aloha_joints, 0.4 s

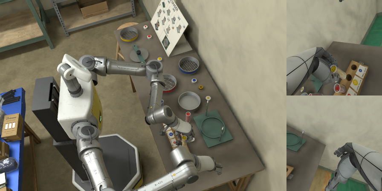R joints 75 94 -59 90 -87 66 -162, 622 -452 302, 0 0 -100, 100 0 0, 104, tips 9 -10 133, 25 112 135, 7 113 135, -11 113 131. L joints 83 10 -70 99 45 -91 84, 577 -215 158, -1 1 -100, -96 30 1, 20, tips 16 -32 134, 26 -69 135, 6 -68 135, -11 -46 60. Torso joints 650. Base. Camera 427 -920 1597, -2 58 -81, 99 -10 -10
[1.454, 0.180, -1.220, 1.727, 0.793, -1.595, 1.460, 0.19, 0.016, -0.032, 0.134, 0.026, -0.069, 0.135, 0.006, -0.068, 0.135, -0.011, -0.046, 0.060, 1.310, 1.632, -1.035, 1.575, -1.527, 1.157, -2.832, 1.00, 0.009, -0.010, 0.133, 0.025, 0.112, 0.135, 0.007, 0.113, 0.135, -0.011, 0.113, 0.131, 0.650, 0.000, 0.000, 0.000]

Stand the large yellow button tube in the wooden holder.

[1.414, 0.134, -1.272, 1.678, 0.733, -1.591, 1.522, 0.05, 0.015, -0.050, 0.128, 0.024, -0.060, 0.133, 0.006, -0.060, 0.132, -0.011, -0.046, 0.060, 1.310, 1.633, -1.035, 1.575, -1.525, 1.156, -2.832, 1.00, 0.009, -0.010, 0.133, 0.025, 0.112, 0.135, 0.007, 0.113, 0.135, -0.011, 0.113, 0.131, 0.650, 0.000, 0.000, 0.000]
